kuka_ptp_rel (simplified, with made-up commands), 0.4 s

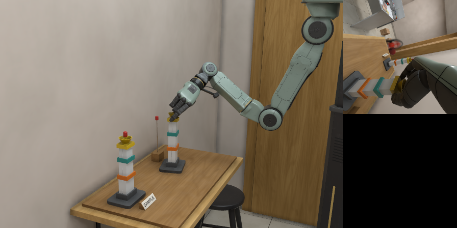R joints -28 16 113 47 -93 -90, 484 393 246, 43 43 -79, -58 81 12, 28, tips 19 23 148, 19 88 150, 8 54 76, -14 51 68. Torso joints 687. Camera -685 1492 702, 71 -65 -27, -68 -74 1

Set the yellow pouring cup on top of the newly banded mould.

PTP_REL {A1 -2.57, A2 0.28, A3 0.61, A4 -6.52, A5 -1.49, A6 -1.20}
GRIP(12.7)
